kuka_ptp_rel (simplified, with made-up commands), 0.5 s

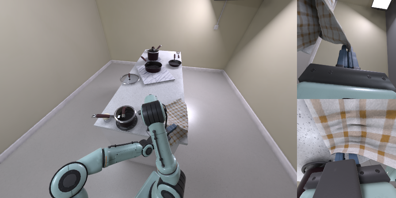R joints -14 28 -62 100 27 59 39, 328 -402 916, 2 21 -98, -99 11 0, 16. L joints -27 62 48 111 -29 -24 -122, 108 -410 1067, -19 -98 -11, -2 -11 99, 5. Torso joints 332. Camera 10 -61 1623, 48 -54 -69, -75 -67 0

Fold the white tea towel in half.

L: PTP_REL {A1 -0.55, A2 2.76, A3 -3.50, A4 3.98, A5 -0.72, A6 -6.58, A7 -2.32}
L: GRIP(0.1)
